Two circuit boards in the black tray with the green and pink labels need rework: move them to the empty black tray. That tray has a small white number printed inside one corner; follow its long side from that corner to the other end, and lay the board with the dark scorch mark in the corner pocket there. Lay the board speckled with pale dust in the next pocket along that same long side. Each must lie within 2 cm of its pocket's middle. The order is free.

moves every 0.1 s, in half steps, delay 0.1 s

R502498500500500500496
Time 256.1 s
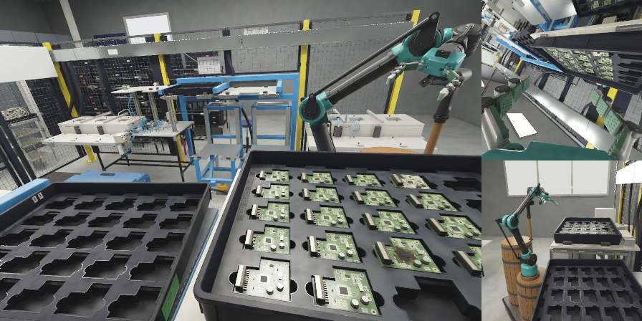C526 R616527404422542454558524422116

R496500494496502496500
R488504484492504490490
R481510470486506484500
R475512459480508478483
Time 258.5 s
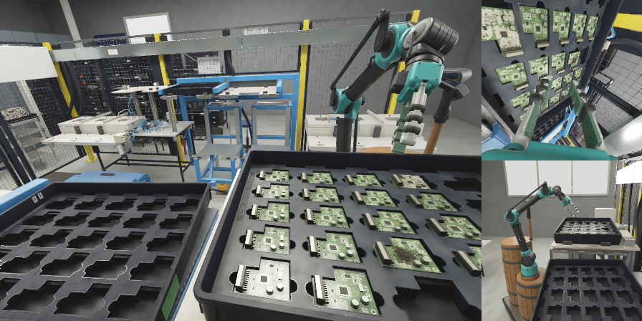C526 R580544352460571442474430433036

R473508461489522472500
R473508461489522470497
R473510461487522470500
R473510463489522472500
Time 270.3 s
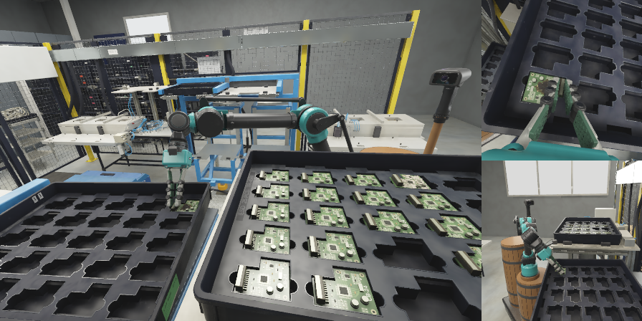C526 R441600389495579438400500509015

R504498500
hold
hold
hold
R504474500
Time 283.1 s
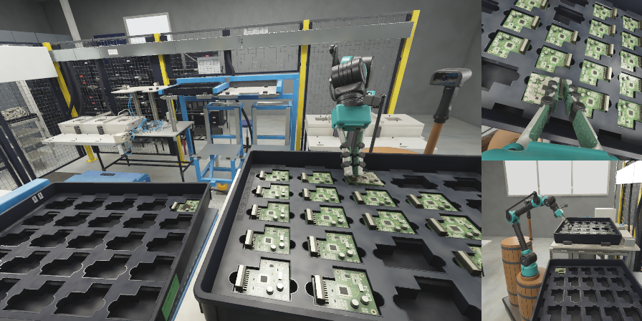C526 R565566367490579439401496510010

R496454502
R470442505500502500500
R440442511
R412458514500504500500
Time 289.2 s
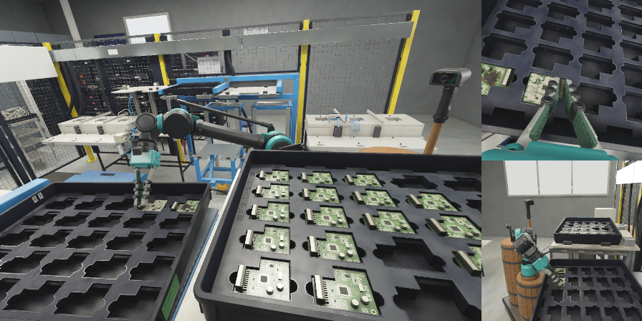C526 R413600391495578437400502509010

hold
hold
R504496500
R508486500
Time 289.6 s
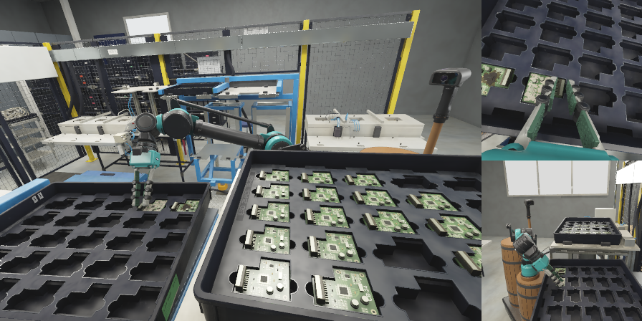C526 R413600391495578437400502509021

R512470502500502500500
R520448506500506500516
R532426511500508502500
R546416515498506502540
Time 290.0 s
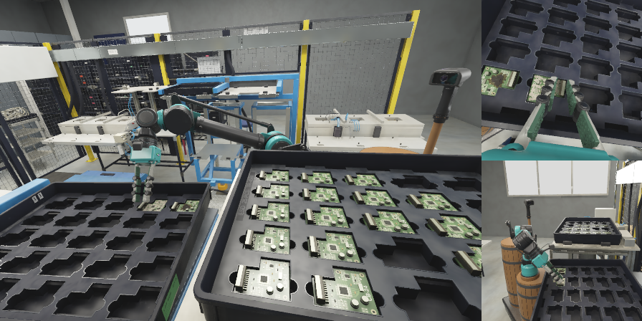C526 R415595392495578437401502511021

R558416517498504500540
R558426519496502500540
R552436517496500502540
R542450515498500502540
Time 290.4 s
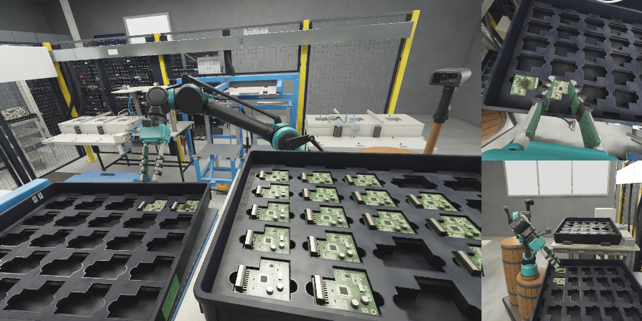C526 R425578396492577436401502514035

R532462511500500500540
R522474506500500500540
R512488502498500500540
hold
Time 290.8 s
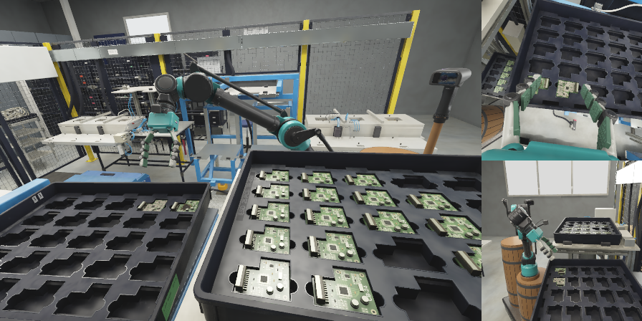C526 R432570398491576436401501514090

hold
hold
hold
hold
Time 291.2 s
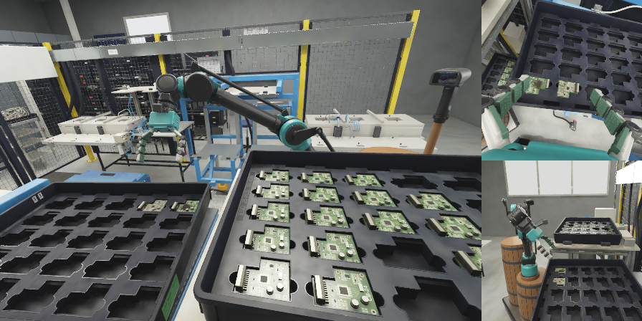C526 R432570398491576435401501514116

hold
hold
hold
hold
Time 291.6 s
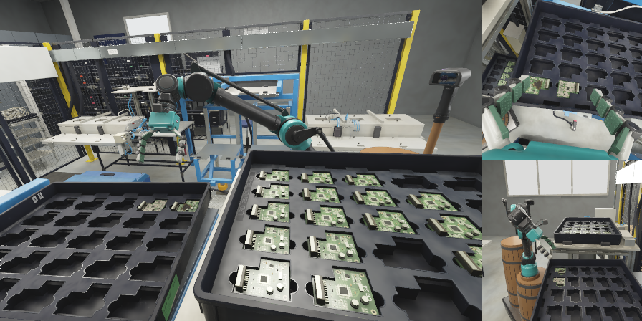C526 R432570398492576435401501514116

hold
hold
hold
hold
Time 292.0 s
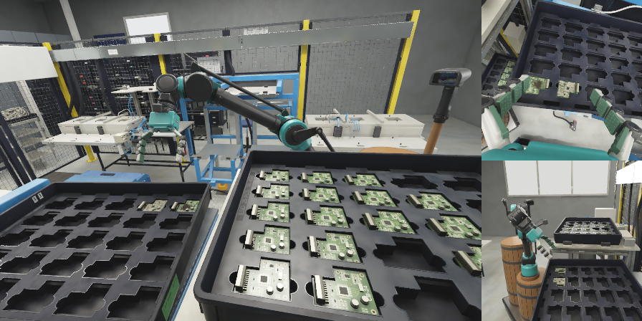C526 R432570398492576435401501514116

done
